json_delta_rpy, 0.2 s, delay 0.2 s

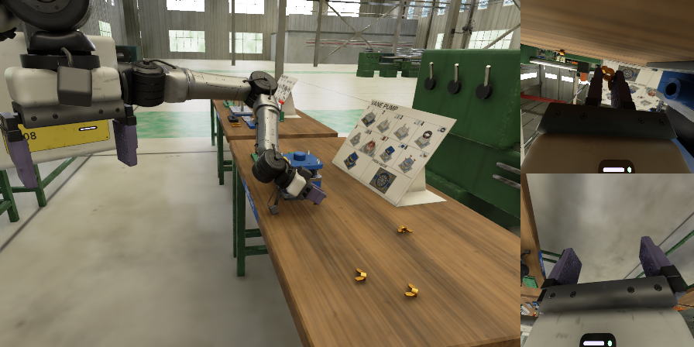R 519 -78 1131, 0 0 -100, 0 -100 0, 94. L 426 544 865, 55 65 -52, -77 63 -3, 17. Camera 911 -175 1256, -66 66 -36, 70 72 2

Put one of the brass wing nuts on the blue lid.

{"right": {"position": {"x": 0.1, "y": 0.0, "z": 0.0}}, "left": {"position": {"x": -13.0, "y": 18.5, "z": 34.5}, "rotation": {"roll": -11.8, "pitch": 1.0, "yaw": 4.9}, "grip": 0.01}}
